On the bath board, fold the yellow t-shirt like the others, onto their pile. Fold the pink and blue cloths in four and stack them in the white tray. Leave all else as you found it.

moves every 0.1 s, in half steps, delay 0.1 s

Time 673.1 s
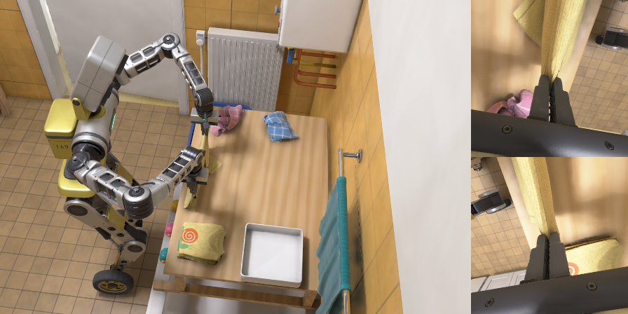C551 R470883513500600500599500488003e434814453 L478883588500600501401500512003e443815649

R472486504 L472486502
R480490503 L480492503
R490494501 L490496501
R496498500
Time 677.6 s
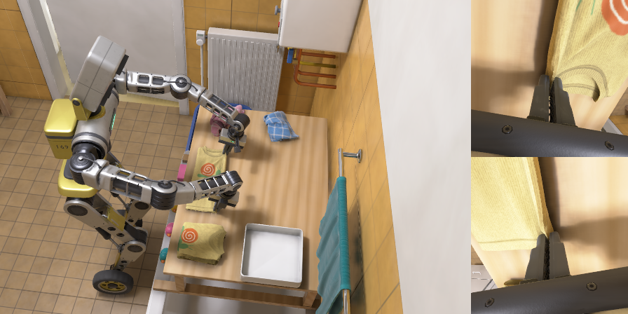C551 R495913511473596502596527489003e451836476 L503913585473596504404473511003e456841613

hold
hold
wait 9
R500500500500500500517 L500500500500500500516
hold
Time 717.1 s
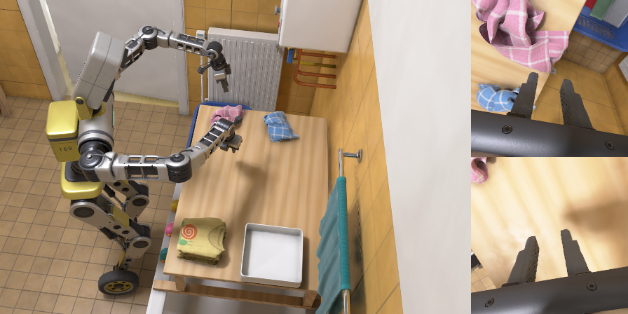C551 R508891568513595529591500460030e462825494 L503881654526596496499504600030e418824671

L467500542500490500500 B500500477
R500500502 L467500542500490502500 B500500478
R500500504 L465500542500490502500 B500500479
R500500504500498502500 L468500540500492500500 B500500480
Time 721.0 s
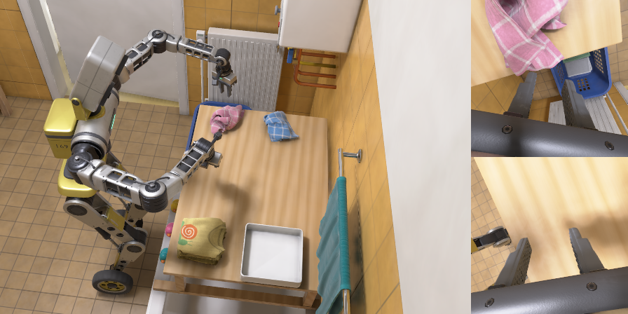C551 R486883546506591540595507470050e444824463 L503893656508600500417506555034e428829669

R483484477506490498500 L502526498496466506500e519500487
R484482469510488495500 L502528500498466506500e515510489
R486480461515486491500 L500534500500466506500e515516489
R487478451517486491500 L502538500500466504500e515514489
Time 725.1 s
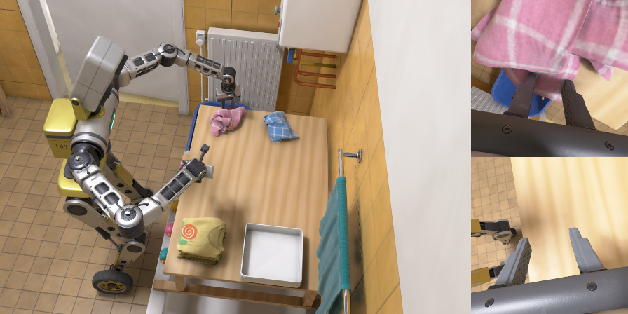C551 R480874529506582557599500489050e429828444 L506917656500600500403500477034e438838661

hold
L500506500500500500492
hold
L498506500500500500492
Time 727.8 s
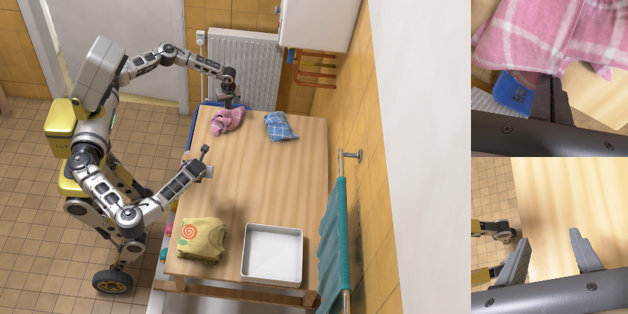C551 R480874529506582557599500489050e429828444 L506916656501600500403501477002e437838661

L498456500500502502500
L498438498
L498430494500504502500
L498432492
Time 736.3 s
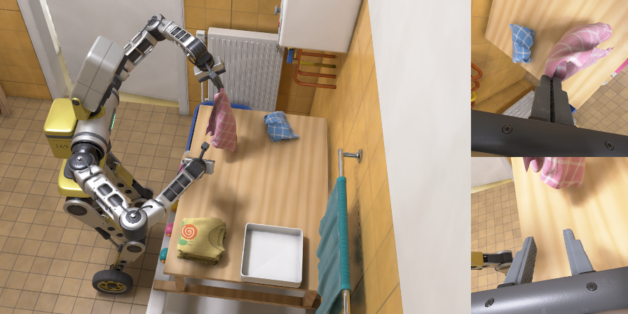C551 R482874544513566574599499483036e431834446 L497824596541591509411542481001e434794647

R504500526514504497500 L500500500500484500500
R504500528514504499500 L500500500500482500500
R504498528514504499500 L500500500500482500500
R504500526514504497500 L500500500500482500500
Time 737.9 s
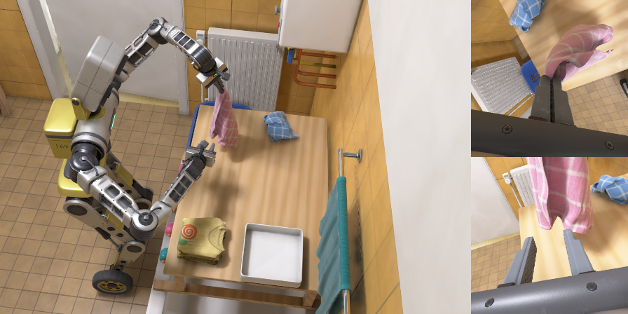C551 R485874565524534591597500475036e436849453 L497824596532591526429542443001e437790638

R500500500
hold
hold
hold
hold
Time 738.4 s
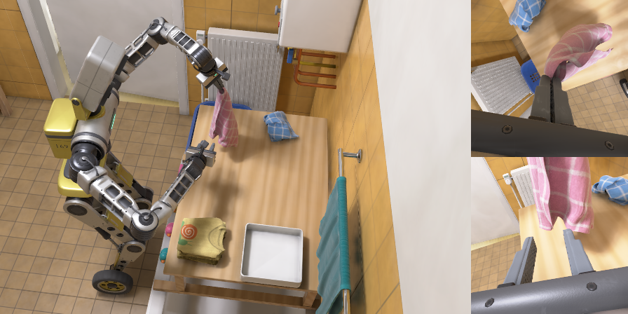C551 R485874565524534591597500475036e436849453 L497824596532591526429542443001e437790638

hold
hold
hold
hold
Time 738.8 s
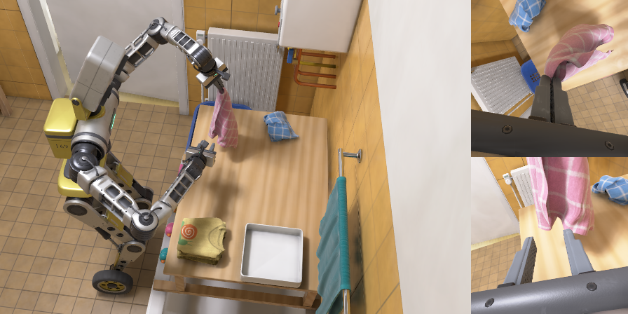C551 R485874565524534591597500475036e436849453 L497824596532591526429542443001e437790638

hold
hold
hold
hold
hold
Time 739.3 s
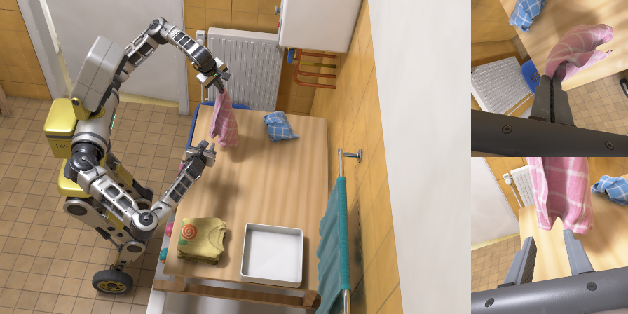C551 R485874565524534591597500475036e436849453 L497824596532591526429542443001e437790638

hold
hold
hold
hold
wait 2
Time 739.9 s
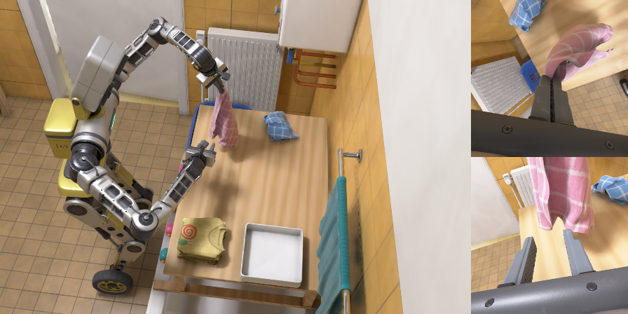C551 R485874565524534591597500475036e436849453 L497824596532591526429542443001e437790638

hold
hold
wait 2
R502502508500496500500
R503504516502492498500
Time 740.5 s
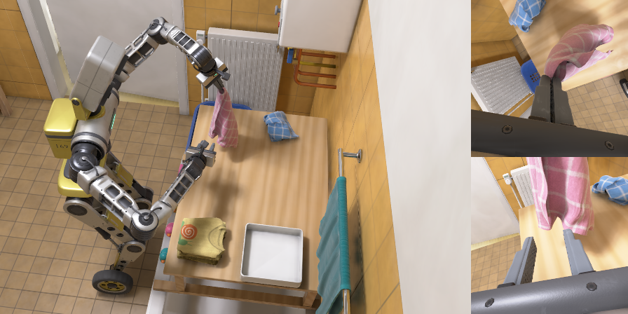C551 R485875566523534591597500476036e436849454 L497824595532591526429542443001e437790638

R505506524504488498500
R504508528504484500500
R504510532504482500500
R504510534504484498500
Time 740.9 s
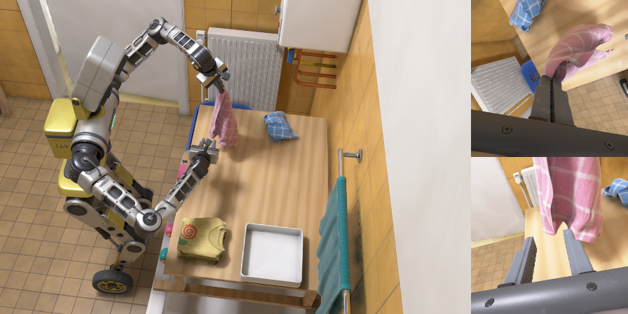C551 R486876572513532594599500487036e438857461 L497824596532591526429542443001e437790638

R504510534502488498500
R504510532500494500500
R504510532
R502512532
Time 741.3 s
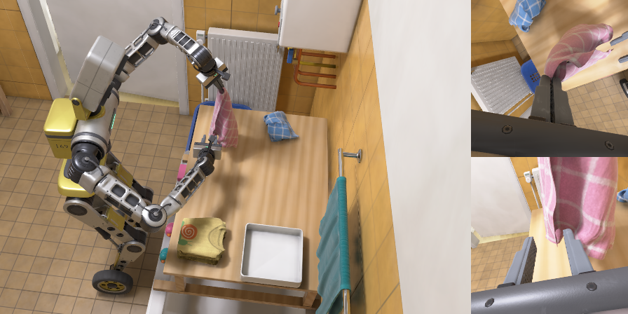C551 R487878579507531595600500492036e441860468 L497824596532591526429542443001e437790638

R500510526
R501506518
R502504508
hold
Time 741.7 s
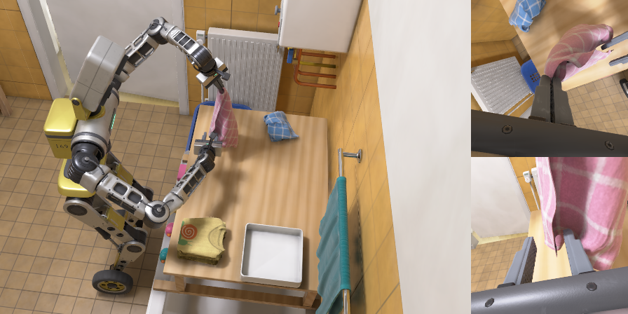C551 R488880583507531595600500492036e443861472 L497824596532591526429542443001e437790638

R500500500
hold
R500500500500500500492
hold
R500500500500500500492
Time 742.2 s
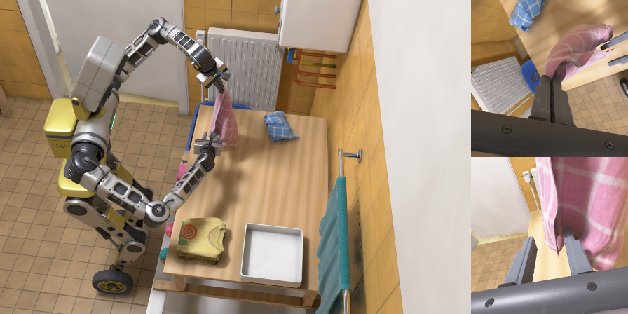C551 R488880583508531595600500492028e443861472 L497824596532591526429542443001e437790638

hold
R500500500500500500492
hold
R500500500500500500495
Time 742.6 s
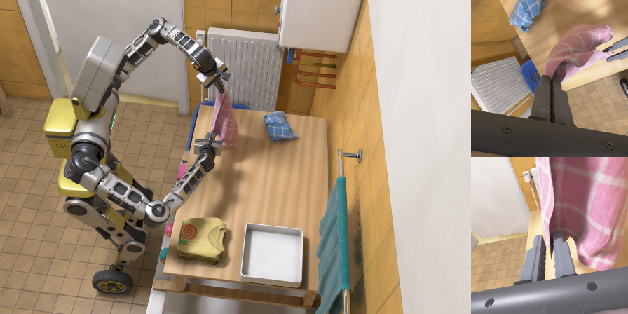C551 R488880583508531595600500492012e443861472 L497824596532591526429542443001e437790638

hold
R500500500500500500497
hold
hold
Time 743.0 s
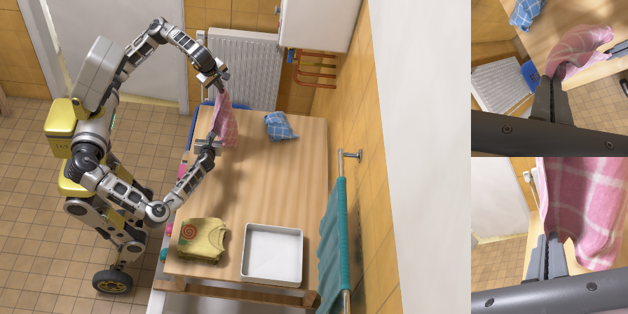C551 R488880583508531595600500492002e443861472 L497824596532591526429542443001e437790638

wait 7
R503498488496500500500 L500504500500504500500
R506494474490500501500e505466480 L502508500498508502500
R508490460482502501500 L506512498498512502500
R511488453476502501500 L506514498496516504500
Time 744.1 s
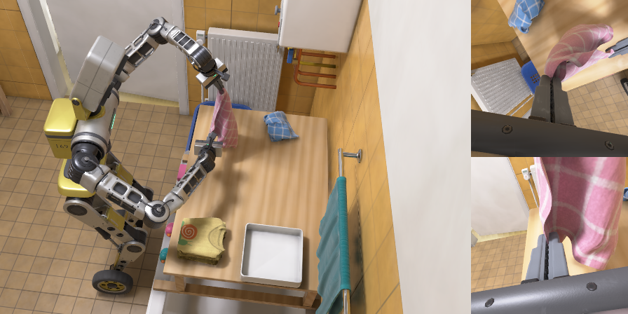C551 R488879580508536593600500492002e443855468 L497825595533591524426541446001e437792639

R513484449476502503500 L506516500496520504500
R513482449476502503500 L508516500496520504500
R511482451474502502500 L508516500496520504500
R511478453474502502500 L506516498496520504500
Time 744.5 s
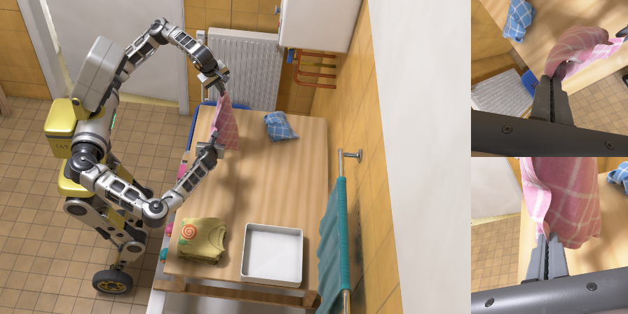C551 R491876569509552585600500490002e444843463 L499829595533593517418537456001e438795642

R513476453476502503500 L506516498498520504500
R513476455476502501500 L508514498498518504500
R513474457476502499500 L510514499496518506500
R513470457476502499500 L510516501496520506500
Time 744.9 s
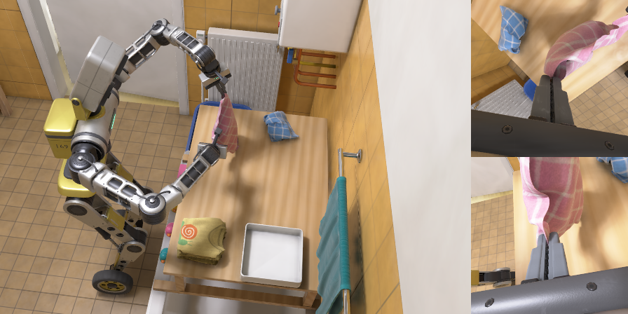C551 R493871559509567574599499489002e443833461 L501832595532594510412534467001e439798644

R513466457474502498500 L510516501498520506500
R512462459474502498500 L510516499498520506500
R512460463476502497500 L508514498498520506500
R510458465476502497500 L508514500498518506500
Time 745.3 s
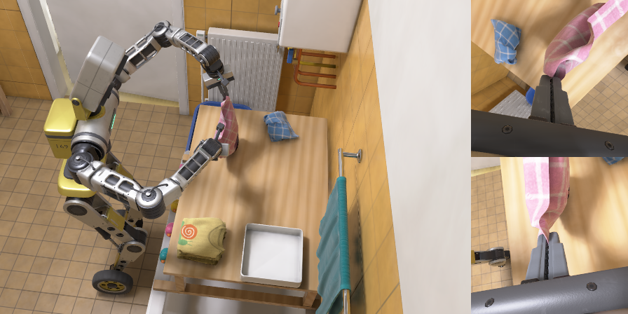C551 R496863549511579561599496487002e443823462 L503835595529596503406529480001e440801645

R510458469476502499500 L510514499498518506500
R512456473476502499500 L510512499496520506500
R513456477474502496500 L510512499496520506500e504506500
R513454481474504494500 L510510501498520506500
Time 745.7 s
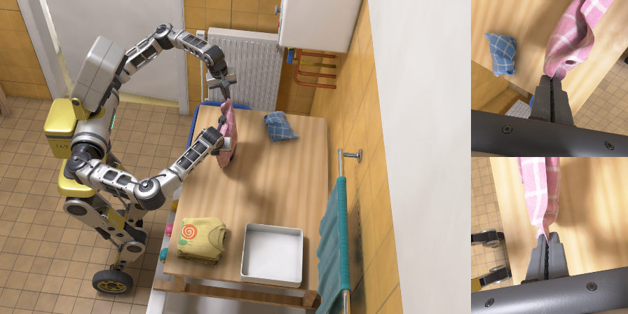C551 R498853542513589543599491487002e443814466 L505839595524597496403524495001e441803645

R511452485474504494500 L508510498498520506500
R509450487476502497500 L508510498498518504500
R509458490480502497500 L508508498498516504500
R506470494486502497500 L506504498498512502500
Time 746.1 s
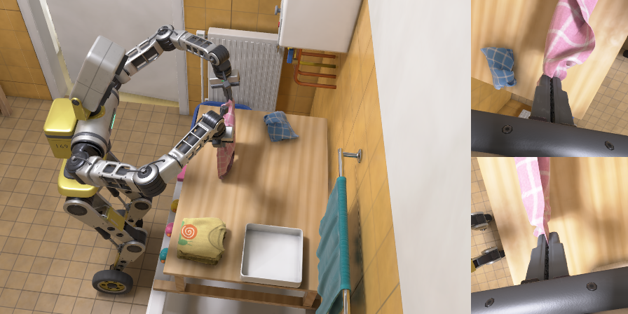C551 R500843539517595527598487487002e443805473 L507840594520598492402520508001e443805644

R504486496492500498500
R502496500
hold
hold
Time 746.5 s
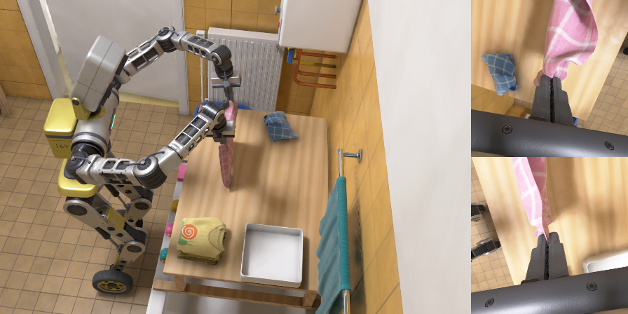C551 R501841539517596524598485488002e443804475 L507841594519598491403520510001e443805644

hold
hold
hold
hold
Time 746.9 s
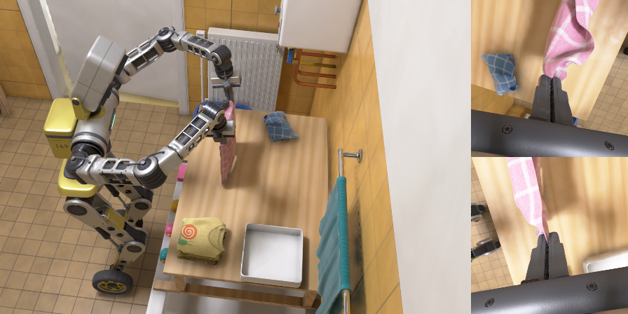C551 R501841539517596524598485488002e443804475 L507841594519598491403520510001e443805644

hold
hold
hold
hold
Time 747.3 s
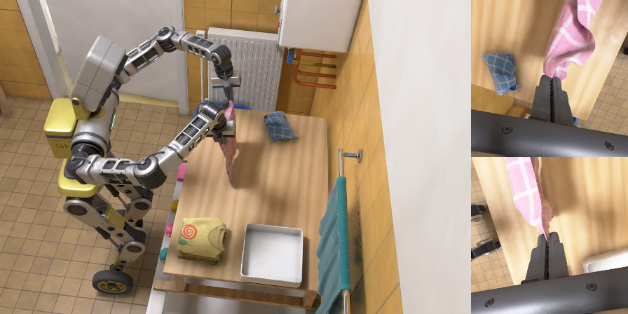C551 R501841539517596524598485488002e443804475 L507841594519598491403520510001e443805644

hold
hold
hold
hold
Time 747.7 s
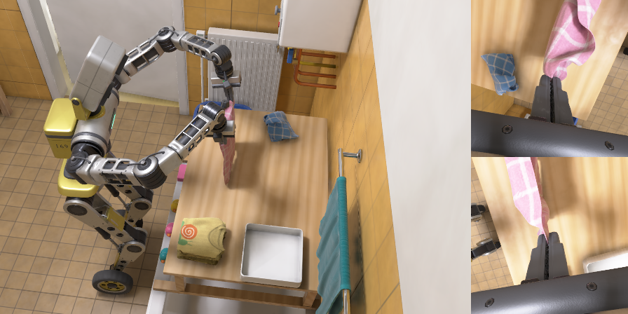C551 R501841539517596524598485488002e443804475 L507841594519598491403520510001e443805644

hold
hold
hold
hold
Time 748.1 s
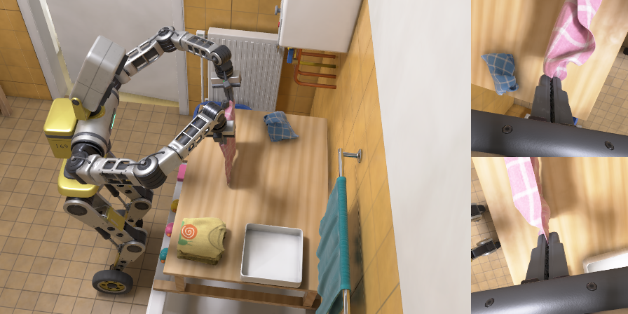C551 R501841539517596524598485488002e443804475 L507841594519598491403520510001e443805644

hold
hold
hold
hold
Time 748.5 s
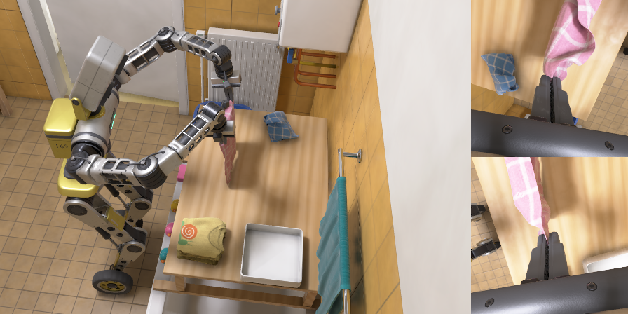C551 R501841539517596524598485488002e443804475 L507841594519598491403520510001e443805644

hold
hold
hold
hold
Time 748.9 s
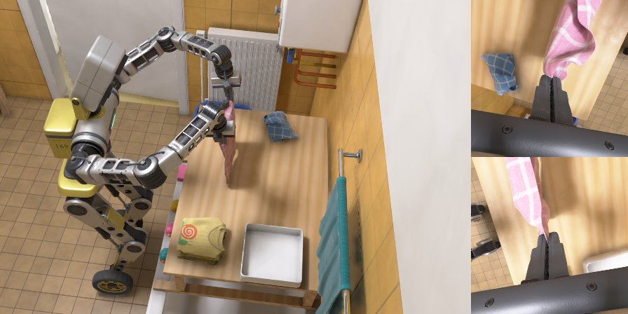C551 R501841539517596524598485488002e443804475 L507841594519598491403520510001e443805644

hold
hold
hold
hold
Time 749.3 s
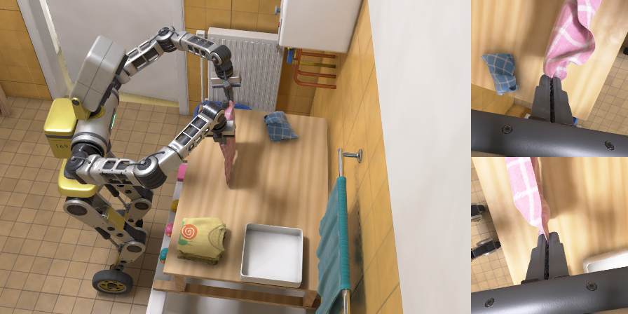C551 R501841539517596524598485488002e443804475 L507841594519598491403520510001e443805644

hold
hold
hold
hold
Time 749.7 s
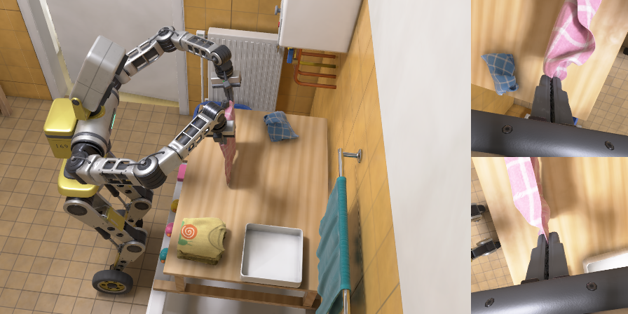C551 R501841539517596524598485488002e443804475 L507841594519598491403520510001e443805644

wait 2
R502498498 L502500502
R506496494 L506500502
R508496492 L510502503
R508498492498502500500 L510502503500502500500
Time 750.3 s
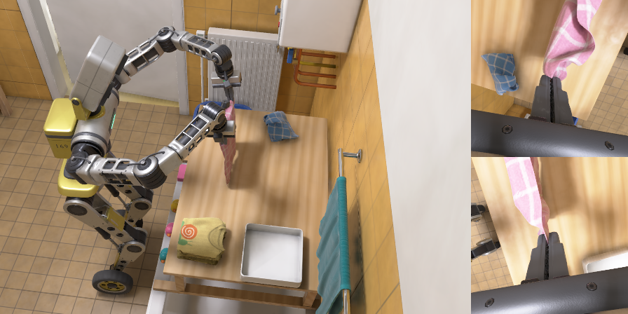C551 R502840538517596524598485487002e443804475 L508841595519598491403520510001e443805643

R508498494 L510500505
R508496494 L510500505498500498500
R508496492500500498500 L510500503
R508496492 L510500503
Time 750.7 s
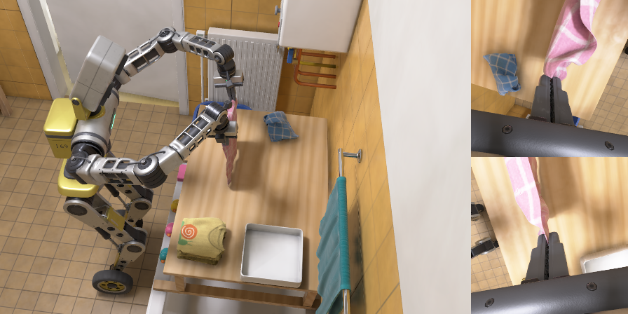C551 R504840537518596523598485487002e443804475 L510841595520597490403521510001e444806643

R510496493 L512500503
R510496493 L512500503
R508498492498500498500 L510500505
R508498492 L510502505500502498500
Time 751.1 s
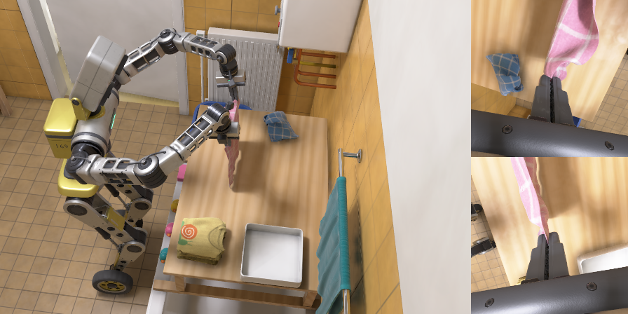C551 R506839535518596523598484487002e444804476 L513841596520597490403521510001e444806642

R508496492 L510502505
R508496494 L510500503498500498500
R508498494 L508500502
L506500502
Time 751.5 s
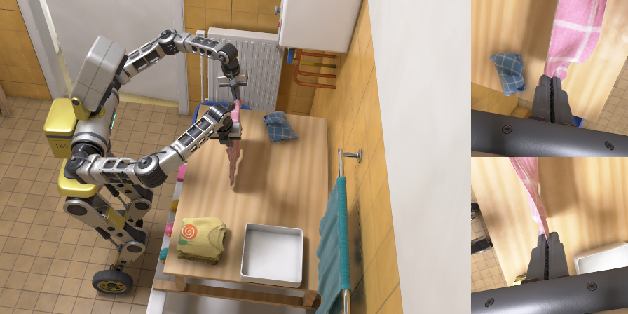C551 R507838534519596522598484487002e444804476 L515841597521597489403522510001e445806641

hold
hold
hold
hold
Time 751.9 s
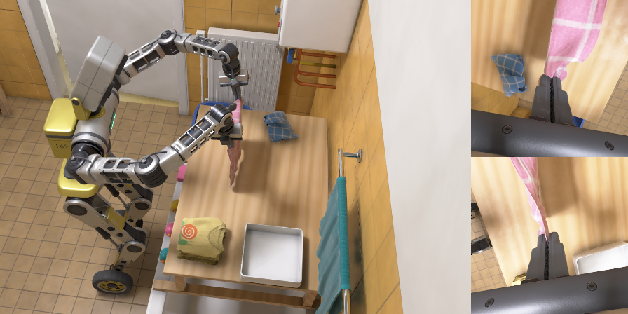C551 R508838533519596522598484487002e444804476 L515841597521597489403523510001e445807641

hold
hold
hold
hold
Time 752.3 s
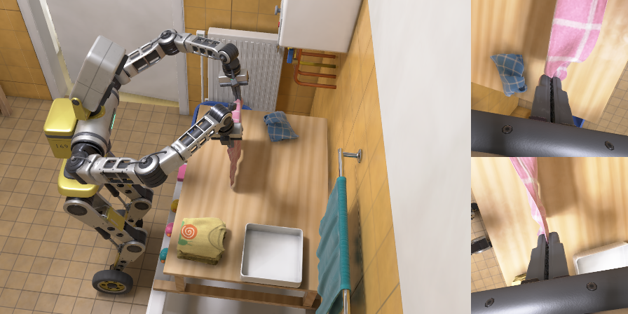C551 R508838533519596522598484487002e444804476 L515841597521597489403523510001e445807641

hold
R504498498 L502500500
R516500497498500494500 L514500497500500498500
R530502498497500490500 L530502496500500494500
R544506495497500484500 L542508495501500488500
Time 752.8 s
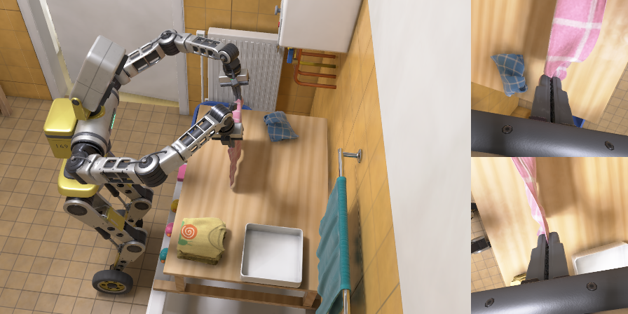C551 R511838533522595521597480487002e444804477 L518841596523597489404524510001e446807639

R546510495495498478500 L546512495501500484500
R532518496495498478500e497500490 L532516496501500486500
R514524499497500482500 L514522499501502488500
R498532502499500488500 L498534502501502490500
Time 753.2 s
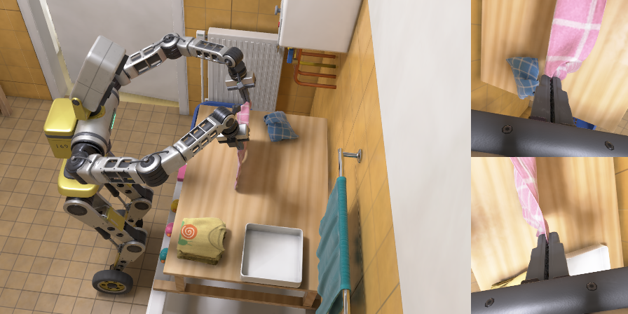C551 R518841532534592519594467489002e444805476 L525844595531594490406532510001e447809638

R486540501498500492500 L486540501498500492500
R478540501 L478538503
R472532502 L472534502
R466528504 L466528504
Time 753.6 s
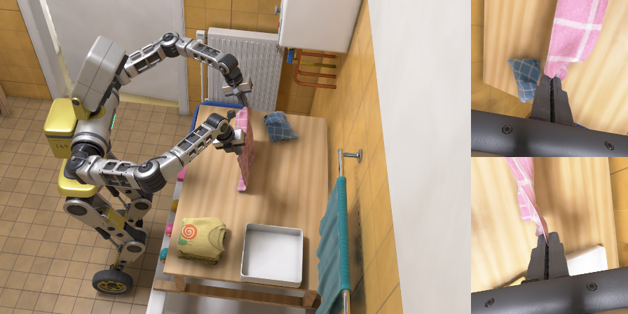C551 R515849532539590518592462489002e443807471 L522852596536593489408537510001e445812646

R462526504 L462526504
R462526504 L462524504
R462526504 L462526504e480502529
R464528504500500502500 L464528504500500502500
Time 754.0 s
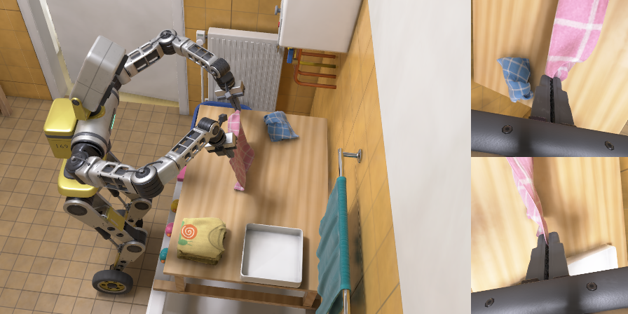C551 R507855533539590518592462489002e441807466 L514858597536593489408537510001e441814653

R464528504 L464528504
R464530502502500504500 L464530504500500504500
R466530502 L466530504
R466528504500500504500 L466530504502500504500
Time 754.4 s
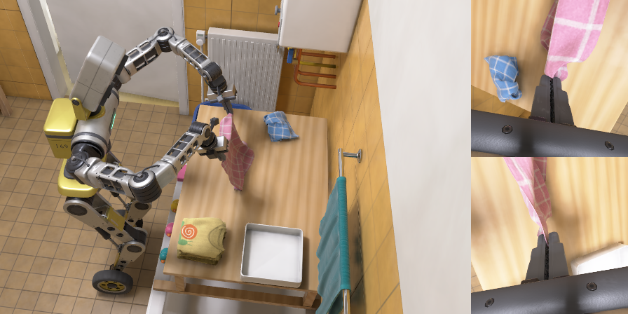C551 R499861534537591518593464489002e440809463 L506864598534593489407536510001e438815657

R466528504500500504500 L466530502502500504500
R466530504e494500492 L466530504500500504500
R466530504500500502500 L466530504500500504500
R466528504500500504500 L466528504
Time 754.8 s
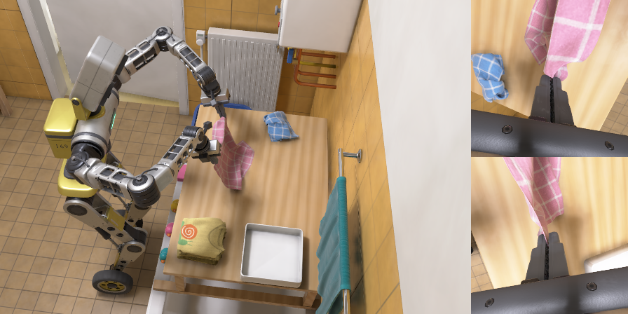C551 R492867535536592518593466489002e439810461 L499870599532594489406533510001e435818661

R466528502 L466528502500500504500
R464530502502500504500 L464530504
R464530504502500506500 L464530504502502504500
R464530504500500508500 L464528504502500508500
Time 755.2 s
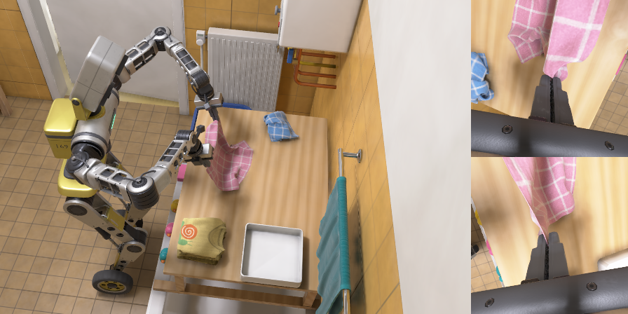C551 R483874536532593519595469488002e438812460 L490877600530595490405531511001e433820664

R464528504500500508500 L464528504501500510500e494500506
R462528504501500510500 L464528504501500510500
R462528504501500510500 L462528504501500510500
R462528504501498510500 L462530504501500510500
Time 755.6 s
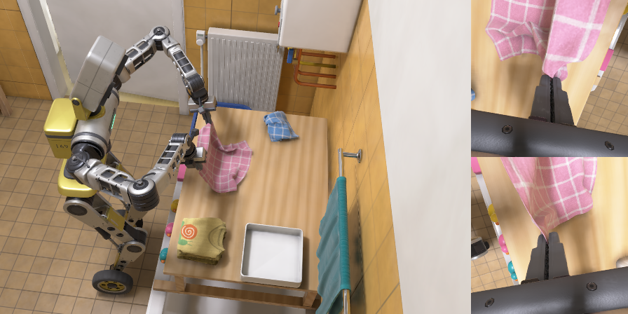C551 R476880537527594519596475488002e439814459 L483883600524597491404524511001e431821666

R464528504501500510500 L464528504501500510500
R470522502502500508500 L470522504500500508500
R478516503500500506500 L478516503500500506500
R488508501500500504500 L488508501
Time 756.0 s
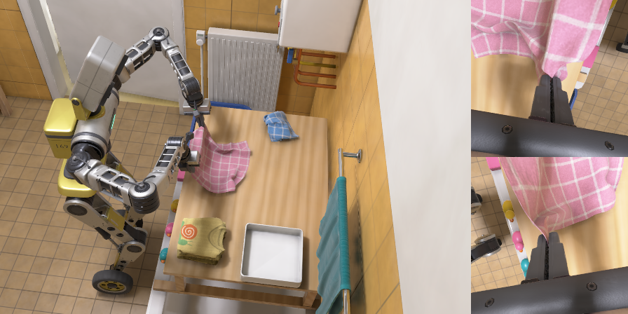C551 R469885537521596520598481488002e439816459 L476888601517598491402518511001e430823667

hold
hold
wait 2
R500500500
hold
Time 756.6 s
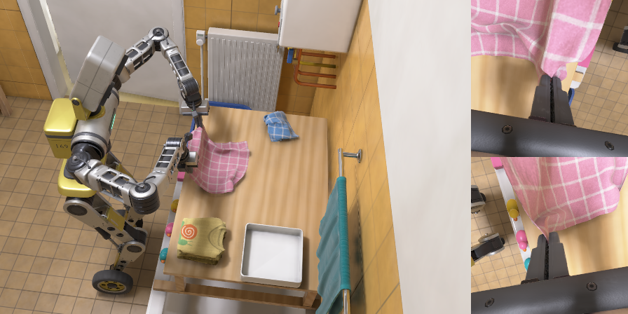C551 R468885538520596520598482488002e439816459 L475889601517598491402517511001e430823667

R496504500500500498500 L496504500
R490512501500500496500 L492510500500502498500
R482522503498500494500e504502504 L484518501498502494500
R476530503498498492500e504502504 L480526503499500490500
